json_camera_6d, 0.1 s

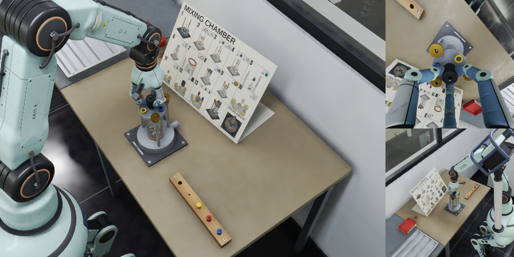R -125 -87 1342, 1 59 81, -71 -57 42, 24, tips 0 -20 146, 18 10 146, -17 10 147. Base. Camera 1235, -1 -59 -81
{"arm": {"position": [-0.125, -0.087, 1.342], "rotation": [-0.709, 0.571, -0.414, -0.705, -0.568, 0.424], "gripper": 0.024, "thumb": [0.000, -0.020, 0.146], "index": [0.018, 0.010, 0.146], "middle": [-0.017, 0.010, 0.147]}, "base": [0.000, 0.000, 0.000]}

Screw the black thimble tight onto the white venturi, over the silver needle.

{"arm": {"position": [-0.125, -0.087, 1.341], "rotation": [-0.955, 0.241, -0.172, -0.296, -0.765, 0.572], "gripper": 0.010, "thumb": [0.000, -0.013, 0.143], "index": [0.006, 0.005, 0.141], "middle": [-0.006, 0.002, 0.141]}, "base": [0.000, 0.000, 0.000]}
